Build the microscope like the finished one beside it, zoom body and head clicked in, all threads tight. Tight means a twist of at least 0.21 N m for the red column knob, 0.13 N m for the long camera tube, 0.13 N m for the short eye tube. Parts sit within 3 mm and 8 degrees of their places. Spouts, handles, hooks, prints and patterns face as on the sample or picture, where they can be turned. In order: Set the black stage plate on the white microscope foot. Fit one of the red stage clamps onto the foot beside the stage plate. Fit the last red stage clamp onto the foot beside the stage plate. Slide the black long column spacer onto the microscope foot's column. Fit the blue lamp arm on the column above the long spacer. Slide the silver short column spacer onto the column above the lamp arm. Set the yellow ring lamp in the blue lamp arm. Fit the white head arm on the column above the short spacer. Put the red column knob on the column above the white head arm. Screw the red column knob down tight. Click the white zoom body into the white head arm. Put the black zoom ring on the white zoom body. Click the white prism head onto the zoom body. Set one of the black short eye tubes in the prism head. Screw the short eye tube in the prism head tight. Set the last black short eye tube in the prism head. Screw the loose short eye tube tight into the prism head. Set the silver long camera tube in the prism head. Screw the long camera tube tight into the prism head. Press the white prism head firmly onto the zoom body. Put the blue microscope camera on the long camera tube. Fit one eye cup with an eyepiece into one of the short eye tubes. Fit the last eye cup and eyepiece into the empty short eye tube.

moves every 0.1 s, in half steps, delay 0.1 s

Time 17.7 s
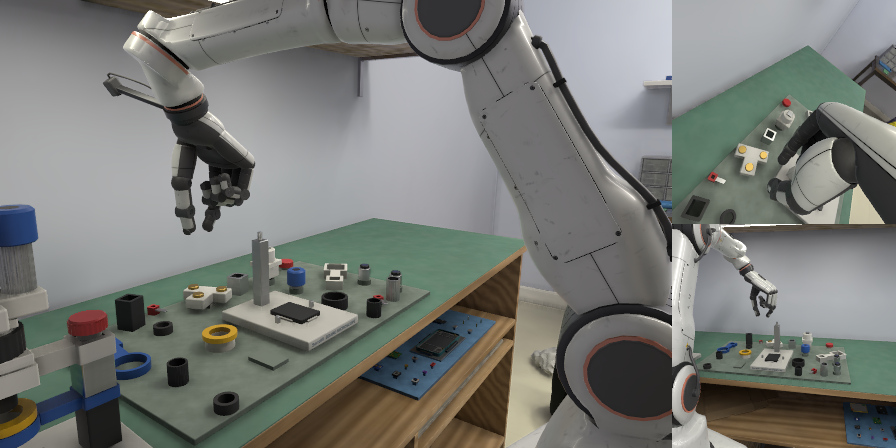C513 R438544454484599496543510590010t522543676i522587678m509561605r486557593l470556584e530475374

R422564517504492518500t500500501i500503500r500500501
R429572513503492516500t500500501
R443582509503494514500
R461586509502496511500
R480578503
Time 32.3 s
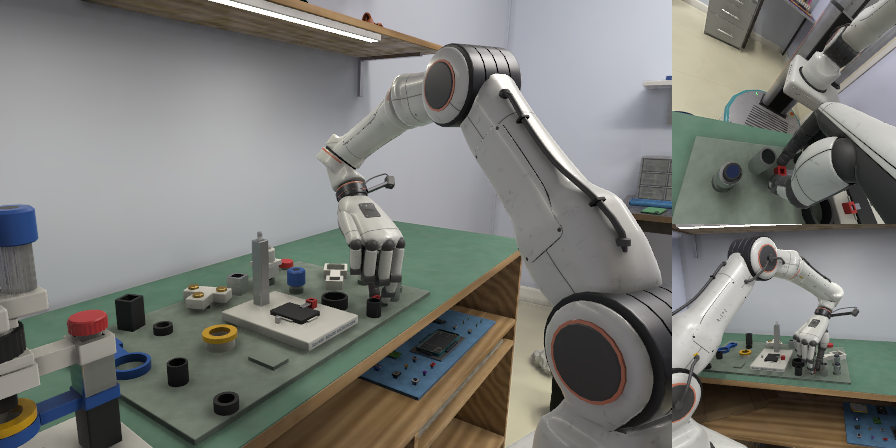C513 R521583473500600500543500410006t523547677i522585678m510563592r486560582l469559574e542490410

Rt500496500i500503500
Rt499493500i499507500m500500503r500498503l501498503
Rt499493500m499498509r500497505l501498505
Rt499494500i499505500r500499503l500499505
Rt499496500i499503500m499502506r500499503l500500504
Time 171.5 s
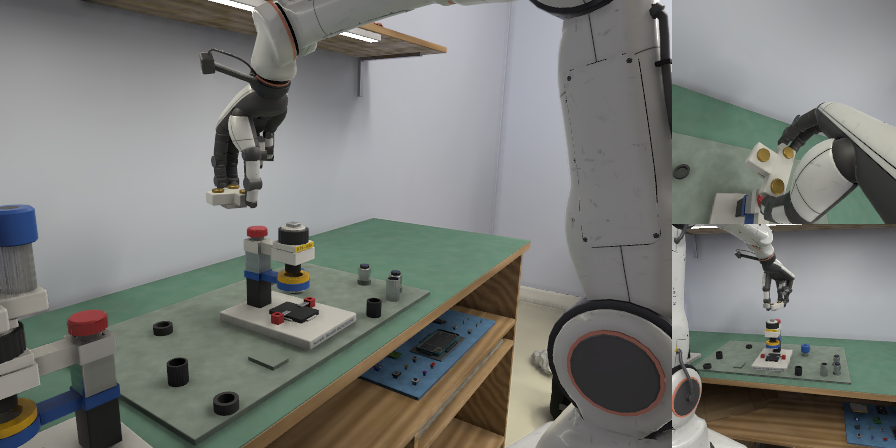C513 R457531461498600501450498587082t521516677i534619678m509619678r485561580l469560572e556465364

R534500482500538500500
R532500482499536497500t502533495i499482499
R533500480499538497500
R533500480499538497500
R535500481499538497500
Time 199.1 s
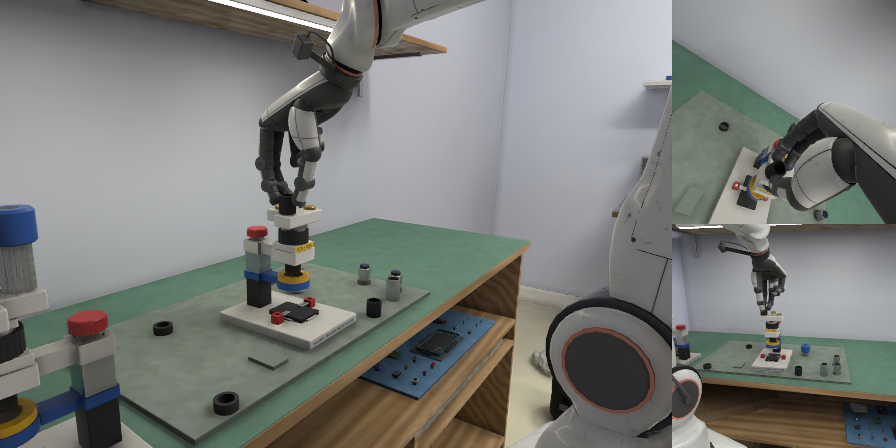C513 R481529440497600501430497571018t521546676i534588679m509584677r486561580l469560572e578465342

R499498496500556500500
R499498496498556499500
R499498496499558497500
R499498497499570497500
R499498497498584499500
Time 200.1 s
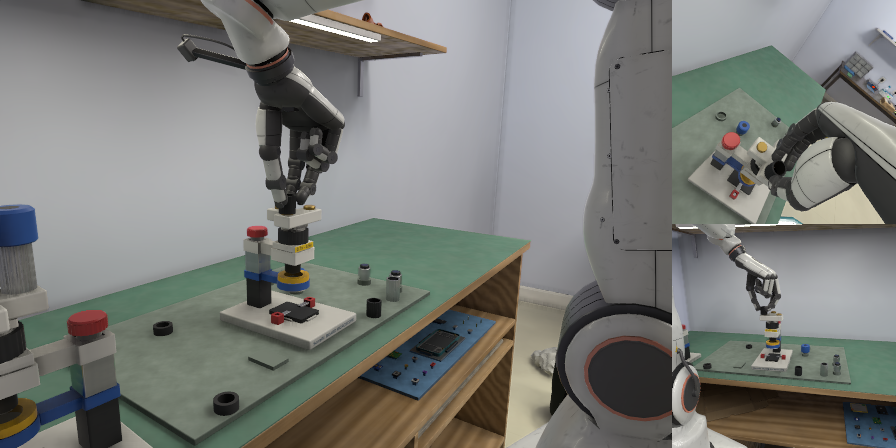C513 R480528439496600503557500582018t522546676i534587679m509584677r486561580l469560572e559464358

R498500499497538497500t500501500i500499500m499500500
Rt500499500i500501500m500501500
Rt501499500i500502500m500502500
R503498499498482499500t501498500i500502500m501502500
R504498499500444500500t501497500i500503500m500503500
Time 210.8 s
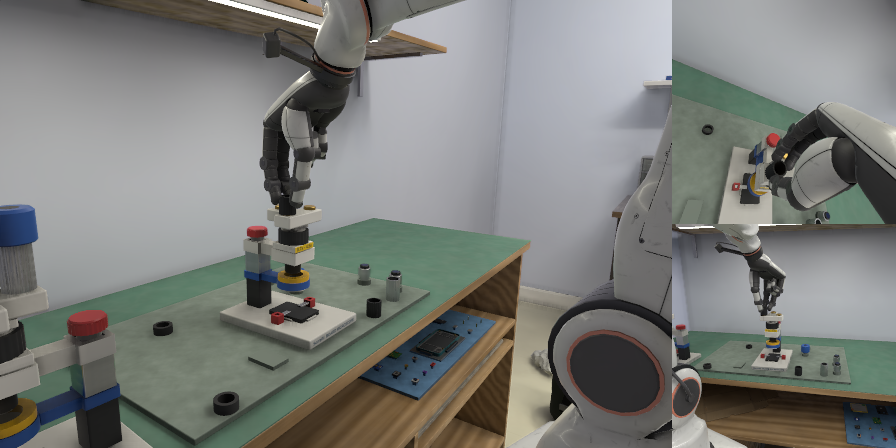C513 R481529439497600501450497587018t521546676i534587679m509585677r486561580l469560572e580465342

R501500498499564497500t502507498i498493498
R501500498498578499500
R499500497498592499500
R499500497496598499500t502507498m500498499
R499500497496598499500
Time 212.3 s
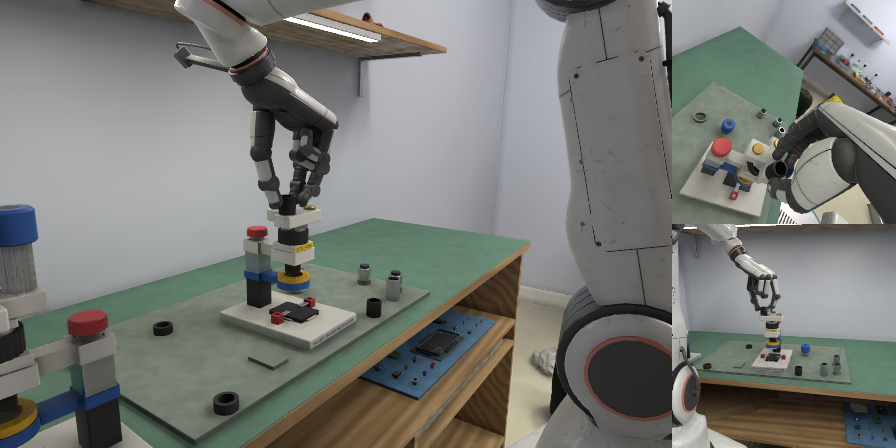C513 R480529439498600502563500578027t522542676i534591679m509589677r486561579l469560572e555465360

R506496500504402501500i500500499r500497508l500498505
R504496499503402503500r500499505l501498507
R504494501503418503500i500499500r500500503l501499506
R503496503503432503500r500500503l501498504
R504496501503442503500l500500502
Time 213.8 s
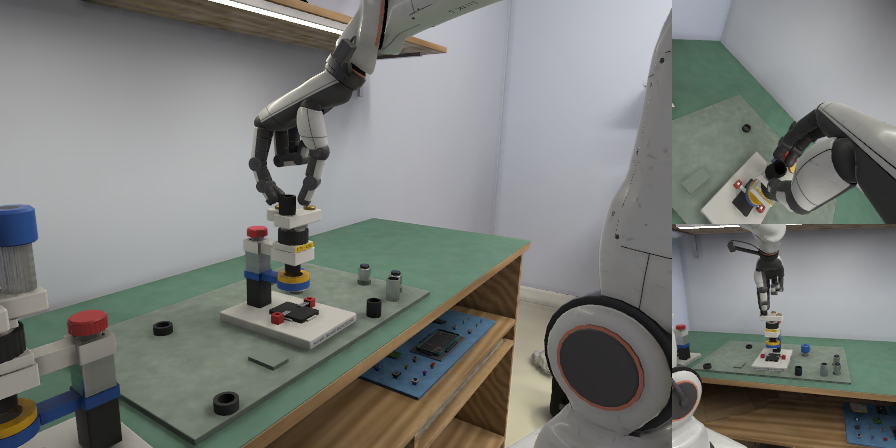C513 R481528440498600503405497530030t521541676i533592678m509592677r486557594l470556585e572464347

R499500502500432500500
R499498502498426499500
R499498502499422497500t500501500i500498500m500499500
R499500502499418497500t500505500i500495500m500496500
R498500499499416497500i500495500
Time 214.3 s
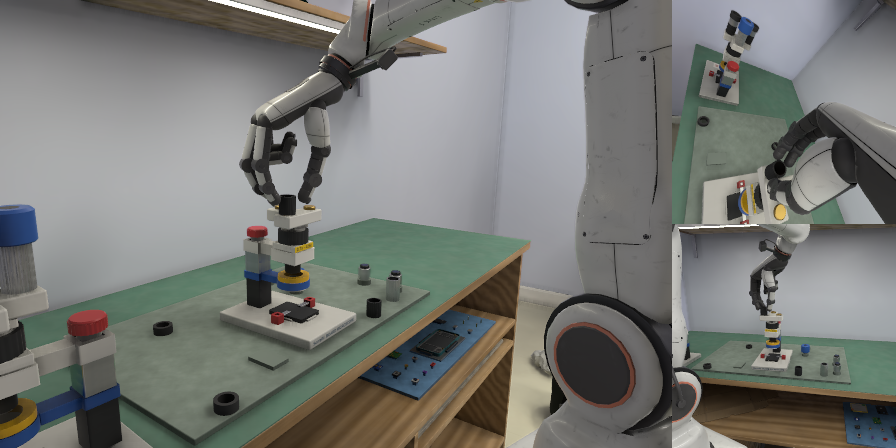C513 R480528440497600504407499463029t521541676i533592678m509592677r486557594l470556585e561465365

R498500499499434497500t500504500i500495500m500496500
R500500500497470497500t500501500i500499500m500501500
Rt500504499i499497499m500500499r500500498l500500498
Rt501508497i499496498m500498499r500500496l500500496
Rt501508497i499495498r500500496l501500496
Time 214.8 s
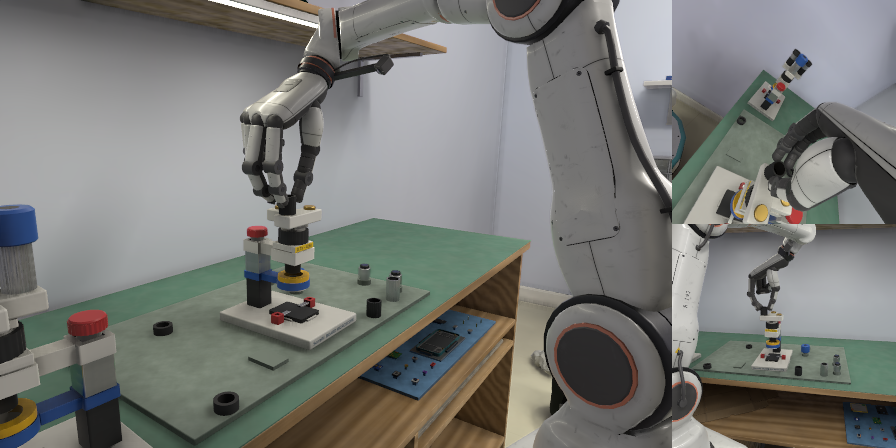C513 R480528440497600502434500425022t522545677i534589679m509588677r486557594l470556584e553469379

Rt501509498i499494499m500497500r500500496l501501496
R501498498500506500500r500500496l501501496
R503498499500536500500i499494498m500498499r500500496
R504500499499568502500r499501496l500501497
R505498498499582502500r499501496l500501497
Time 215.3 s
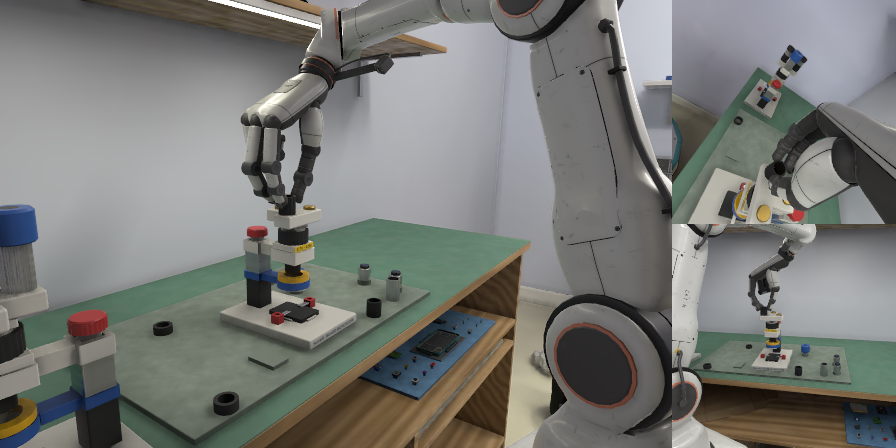C513 R480529440498600502425500434019t522547676i533588678m509586677r487557587l470557578e554468376

R505498498499584502500
R505498498501582504500r500501496l500501497
R505498498502574505500
R503498497501568503500
R503498499502564501500r499502499l500501499
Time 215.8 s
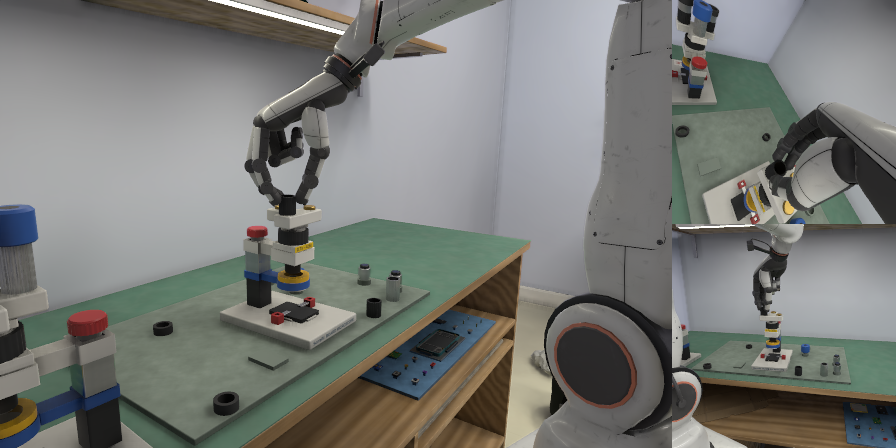C513 R481529440498600501400498504019t521547676i533588678m509586677r486558581l469559573e567464355

R503498499502556501500
R503498497502552501500
R503498497502552501500r500502499
R501498496502552501500
R501500498502550501500
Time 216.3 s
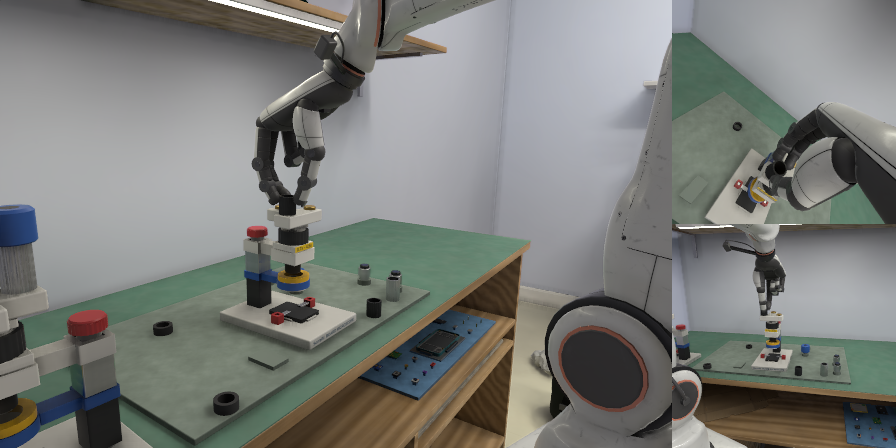C513 R481528440498600501417498556019t521547676i534589678m509586677r485560580l469560572e576465343

R501498498502548501500
R501498498500548500500
R501500498500552500500
R501500498501556498500
R501498498499558497500
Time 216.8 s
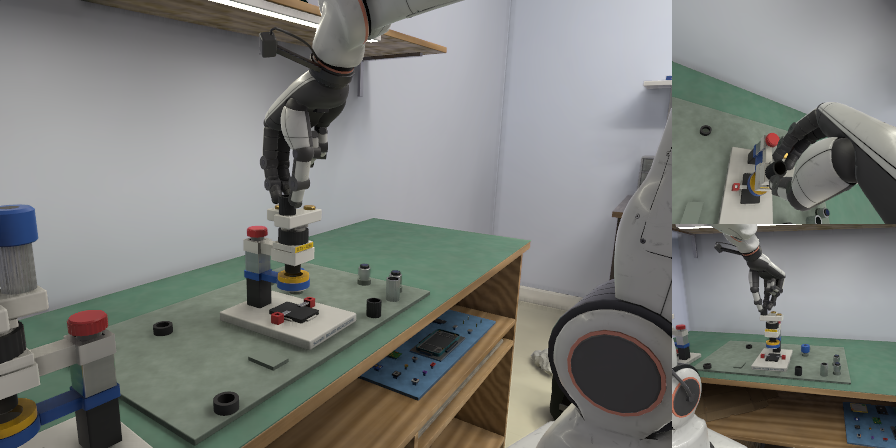C513 R481528439497600501453497588019t521547676i533588678m509586677r486561579l469560572e580465342

R501498498498566499500
R501500498498582499500
R501500498499592497500
R498498499497596497500
R498498499496594499500
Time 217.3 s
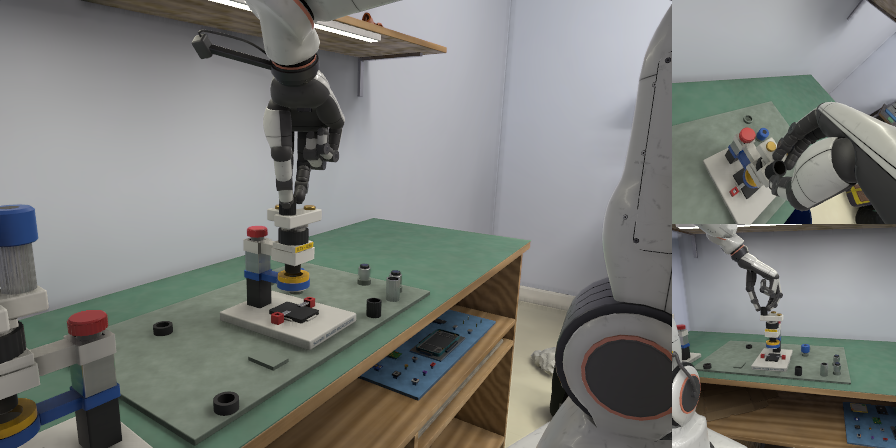C513 R480528439496600502522499598019t521547676i534589678m509586677r486561579l469560572e570464352

R500500500496592499500
R500500500496584499500t502505498i499495499
R498500499496552499500t501502500i500498500m500499500
R501500498497518497500t500499500i500501500m500501500
Rt500499500i500502500m500502500
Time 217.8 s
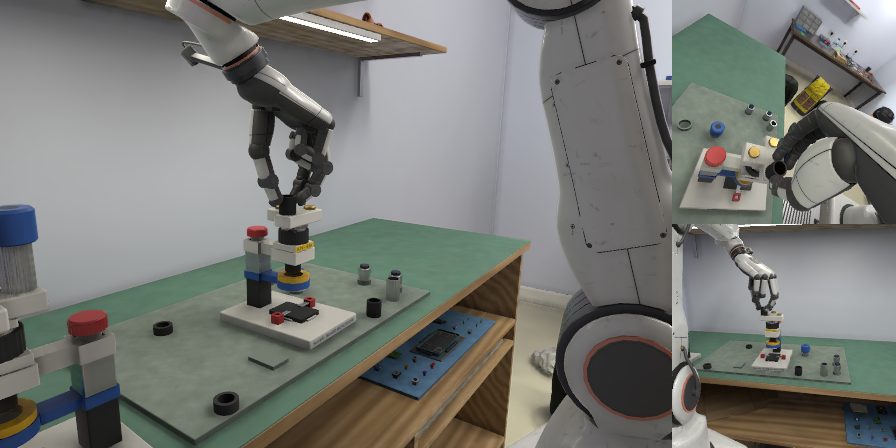C513 R480528439496600503583501556020t521546676i534589678m509586677r486561579l469560572e548467364

R503500499498492499500t500498500i500502500m500502500
R504498499500460500500t500498500i500503500m500503500
R506498500501426498500t500498500m500502500
R506496500503410499500t500497500i500500499r500499502l500499502
R504496499502406501500i500499500m500502501l500500504
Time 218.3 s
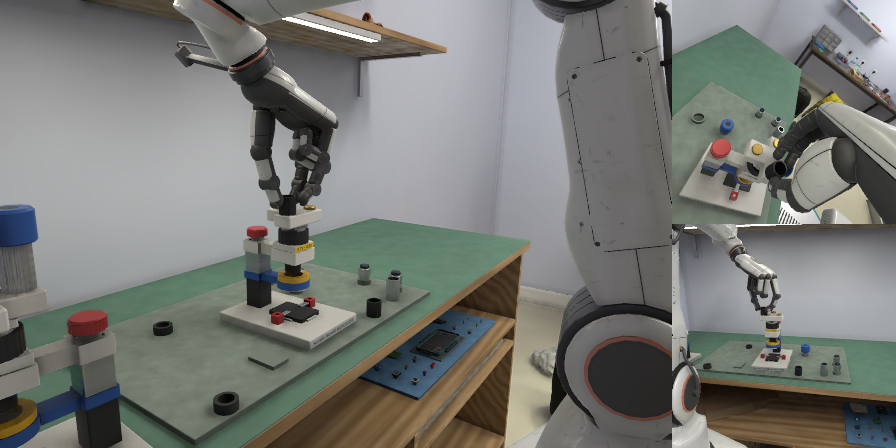C513 R480529439498600502565500576026t521544676i534592678m509590677r486561579l469560572e555465360

R504496499502404501500r500497508l500498505
R504496499503404503500r500498505l501497508
R504496499503412503500m500501500r500496506
R504496499503428503500i500501500r500498505l501500504
R504498501503438503500l501500502
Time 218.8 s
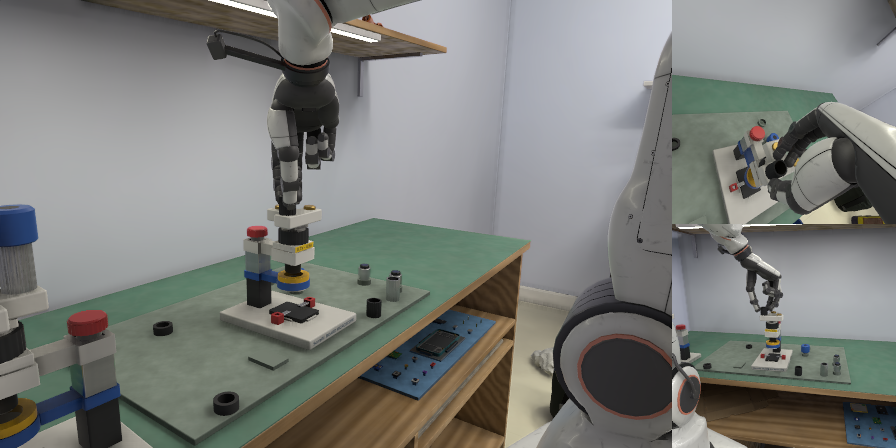C513 R481529439499600501481499598029t521542676i534592678m509591678r486557587l469556581e576464347

R504498501503442503500r500500503l501500502
R503496503503446503500r500501502
R501496503501450503500r500501502l501499501
R501498503501450503500r500501502
R501498503501450503500
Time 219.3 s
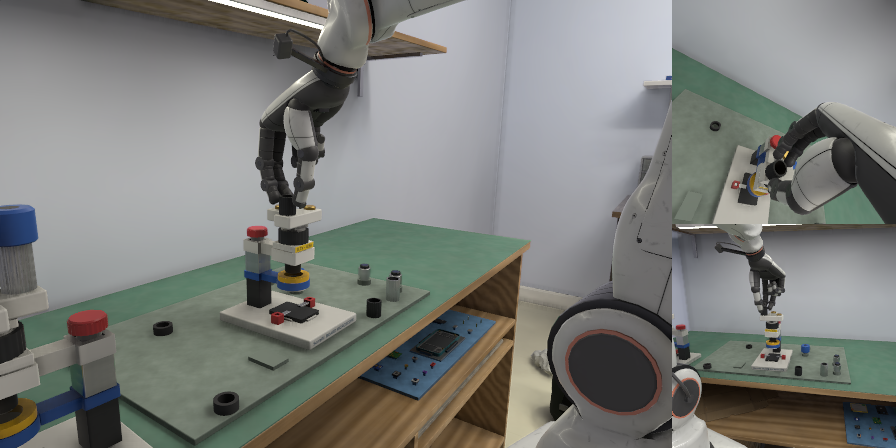C513 R481528439499600502433498574029t521541676i534592678m509592678r486556592l470556584e578465342

R501498503499450502500
R501498503499448502500
R501498503501448503500
R501498503502442501500
R500500500500438500500
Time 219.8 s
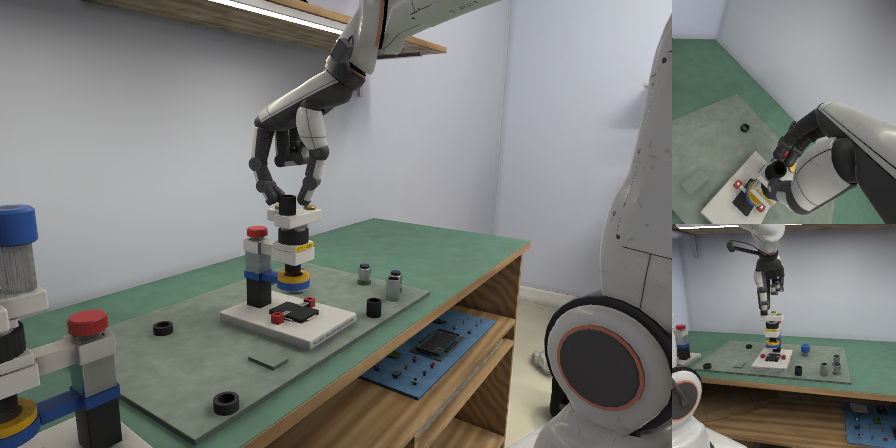C513 R481528440498600503406497533029t521541676i534593678m509592678r486557594l470555584e572464346

R499500502498434499500
R499498502499426497500
R499498502501420498500
R497500501498416499500t500504500i500495500m500496500
R498500499499414497500
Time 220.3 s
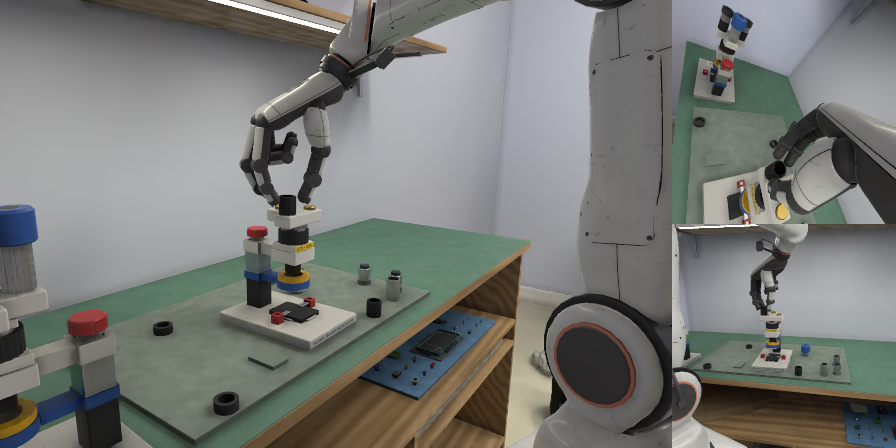C513 R480528440498600504406499467029t521541676i534593678m509592678r486557594l470555584e562465364

R498500499499422497500i500494500m500496500
R500498500497456497500t500503500i500499499m500496500
R500500500496494499500t501502499i499498499m500499500
R503498499496538499500t501505498i499496498m500499499r500501497l500501497
R505498498496570501500t501506498i499495499r500500496l501500496
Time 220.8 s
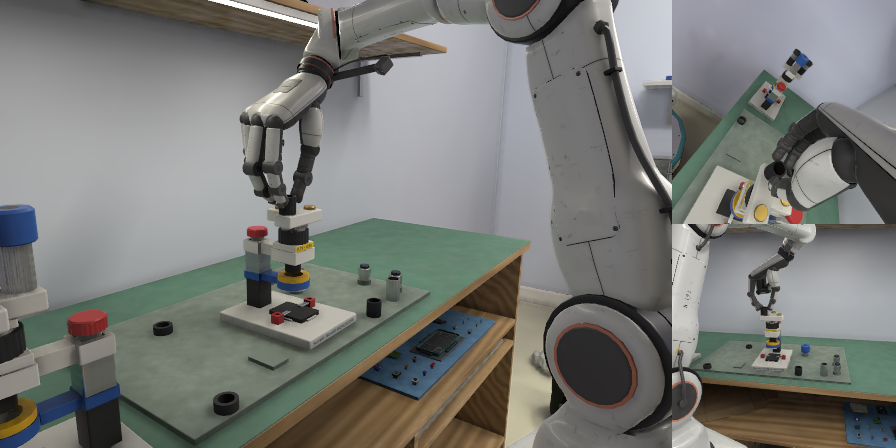C513 R480529440497600503433500426021t521545676i534589678m509586678r486557594l470555584e553469378

R505498498499580502500r500500496l501501496
R505496498499584502500t501506499m500499500r500500496l501501496
R505496498501582504500t502507499i499494499r500500496
R503498497501576504500m500498499r500501496l500501497
R503498497501566503500t502508498i499493498m500497499r500501496l500501497
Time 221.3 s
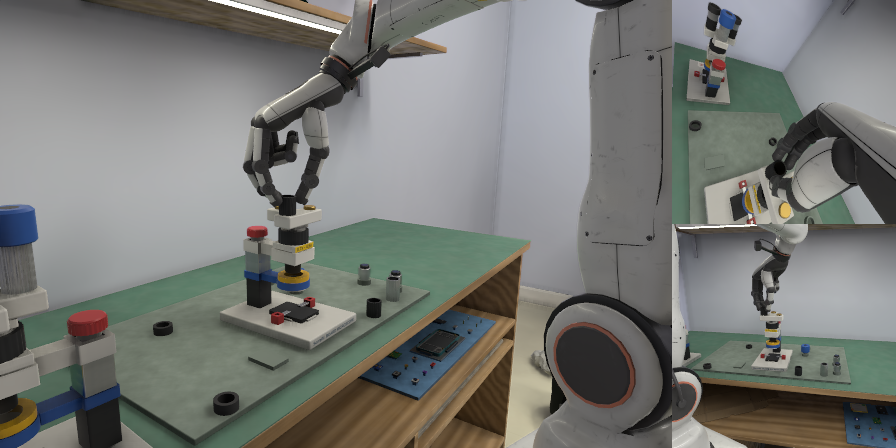C513 R480529440498600501401498490019t520546676i534588678m509586677r486557587l470557578e565464359

R503498497502564501500r499501496l500501497
R503498497502560501500r499501496l500501497
R503498497502556501500
R503498497502554501500i499493498r500502498l500501498
R501498496502550501500
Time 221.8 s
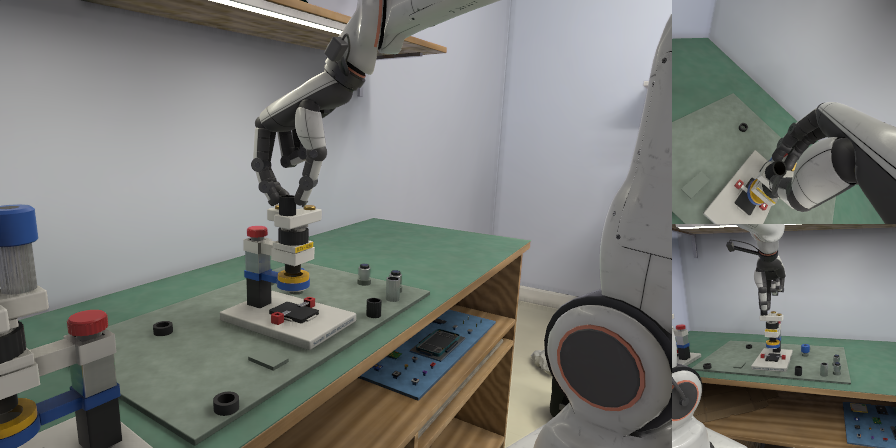C513 R481529440498600500412498547019t520547676i534588678m509585677r486558581l469559574e574464345

R501498496502550501500
R501498496500552500500r499502498
R501498496500550500500
R501498496501552498500
R501500496501556498500
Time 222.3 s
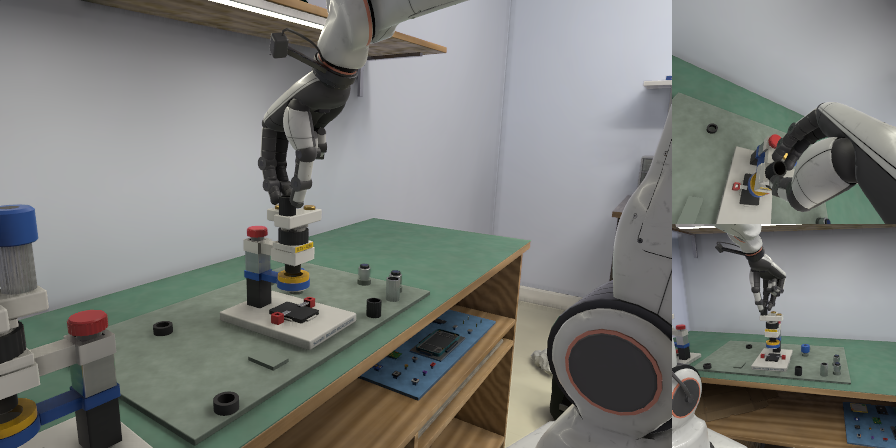C513 R481529439497600501445497583019t520547676i534588678m509585677r485561580l469559572e579465342

R501498498500562500500
R501498498500560500500
R501498498501536498500
R500498500499512497500
Rt504506499
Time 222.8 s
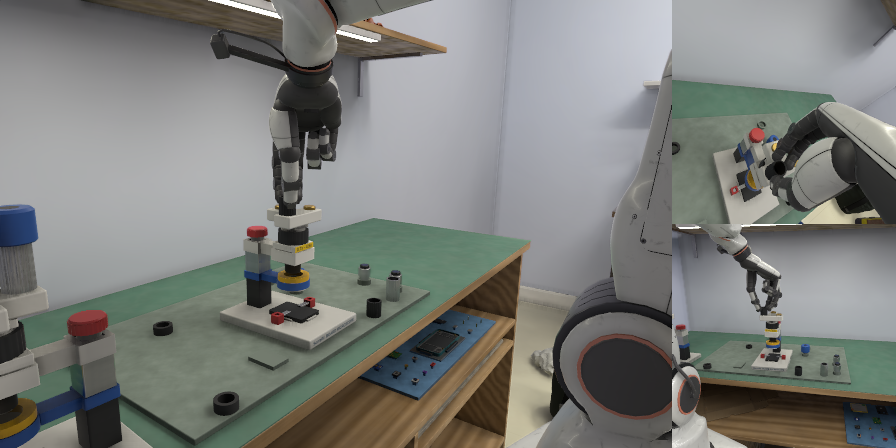C513 R481529439497600503491497600018t520547676i534588678m509585677r485561579l469559572e577464347

Rt504505499i499494498m500498499
R503498499500502500500t504508498i498493498m500497499r500500501
R503498499500518500500t505515496i498490497m500494498
R501498498500530500500t505518495i498489497m499493497
R501498498500522500500t505518495i498488497r500500499
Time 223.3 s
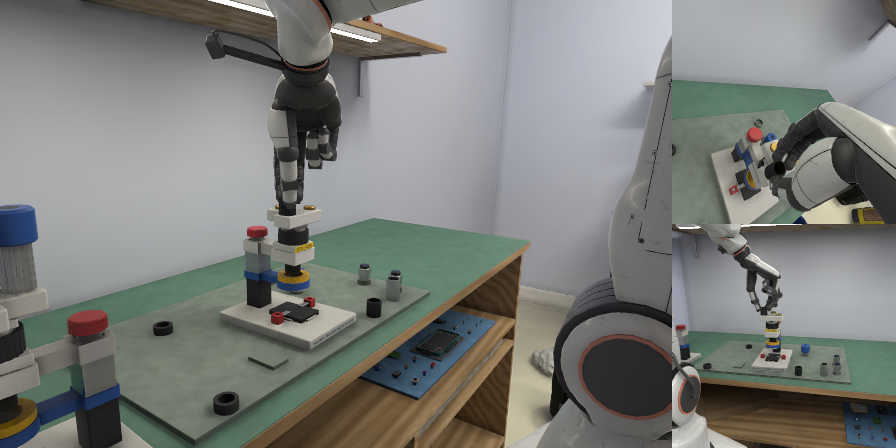C513 R481528439497600502497498600018t520547676i534588678m509585677r485561580l469559573e575464348

hold
Ri497488496
Rr500501499
R502500501498508499500
R503500499498542499500t506514496i498490497m500495498
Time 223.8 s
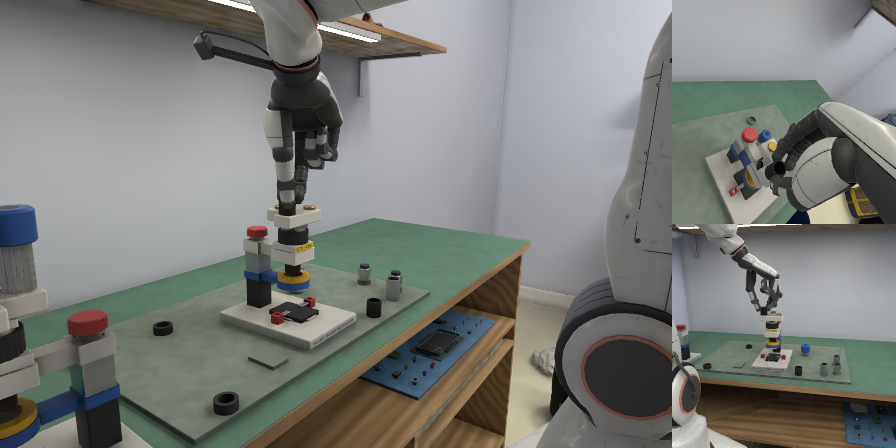C513 R480528439497600502507498600017t520548676i534587678m508584676r486561580l469559572e573464350

R501498498498578499500t506511497i498491498m500497499
R499500497497594501500t505510497
R500500500496594501500t506509498i498492498
R501500498496566499500
R501502498497530497500t510509498i498494498
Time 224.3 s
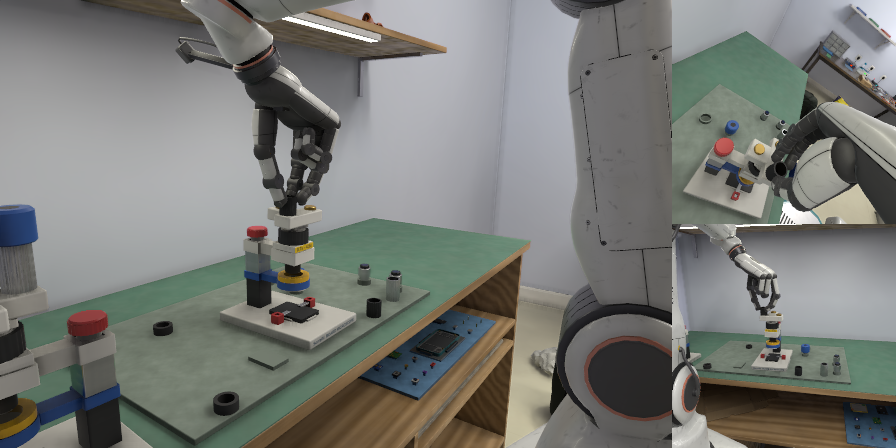C513 R480528439496600503571501570017t516547676i534586678m508586677r486561579l469559572e555465360

hold
R504500499
hold
R503500499500514500500t511516496i498490497m500494498r499500500
R503500499500530500500t511519495i497489496m500493497
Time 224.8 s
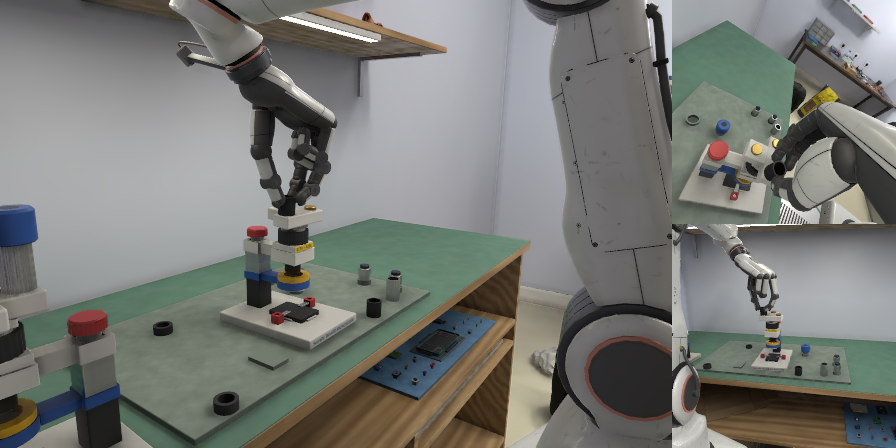C513 R480528439498600502576500565017t518547676i534586679m508584677r486561579l469559572e551466362

R502500501498526499500i497488496m500494497
R502500501497512501500t512518495
Rt513517495i497489496
R504500499500502500500
hold
R502500501500514500500t514518495
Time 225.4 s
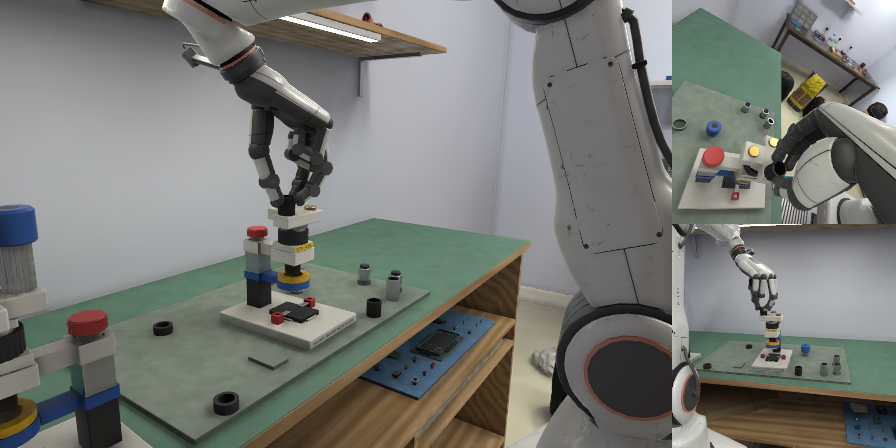C513 R480529439497600502584501554016t517548676i534586678m508584676r485561580l469559572e547467365

R502500501500528500500t513516496
R504500501498524499500t506507498i499495498m500498499
R504500499498512499500t499500500i500501500m500499500l500500501
Rt500499500i500502500m500501500l500500501
Rt501499500i500503500m500502500l501500500
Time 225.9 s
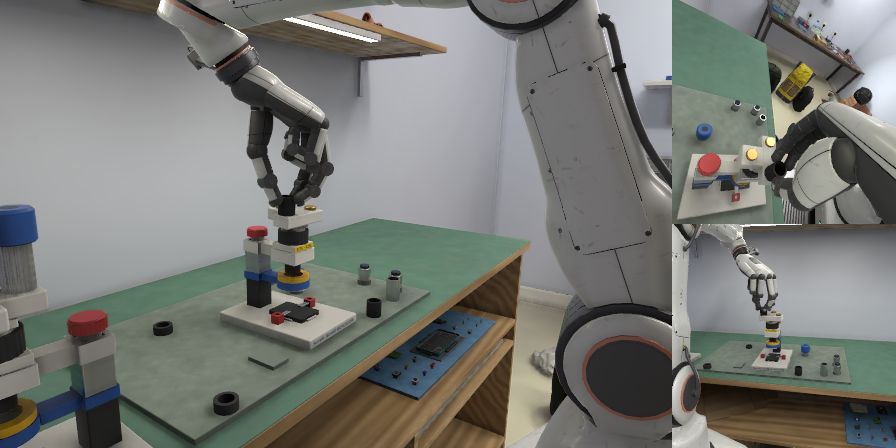C513 R480529439498600502591501542017t516547676i535586678m508585677r485561580l469559573e543469367

R503498499t501498500i500502500m500502500l501500500
Rt501496500i500504500m500504500
R502494501t503495500i499505500m500505500r501497504l501498505
R502486501t504496500m500505501r500498504l500499505
R506474500500498500500i499501500r500497509l501498504
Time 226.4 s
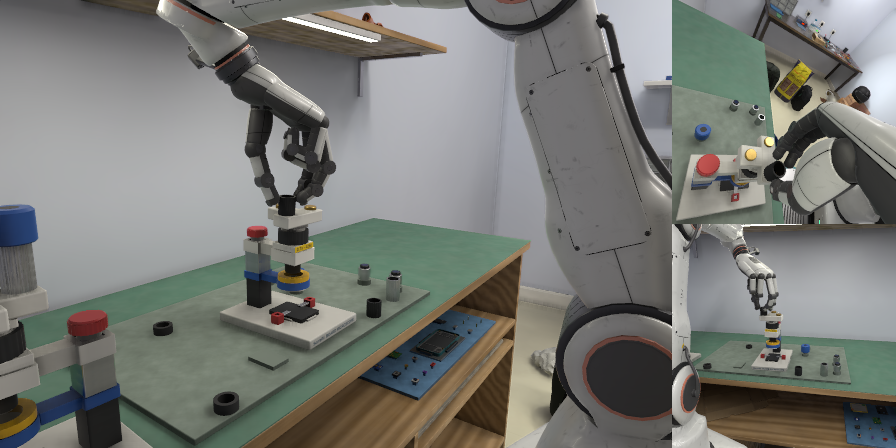C513 R480528439498600502591501541029t518541676i534593678m508590677r486559582l469558575e542469368

R510464501500496500500m500502501r500499507l502497505
R517466506500488500500r500500505l502497505
R526480511500480500500r500500503
R536490517500472500500t501499501i500501500m501501500r500500503l500500503
R544496520500468500500
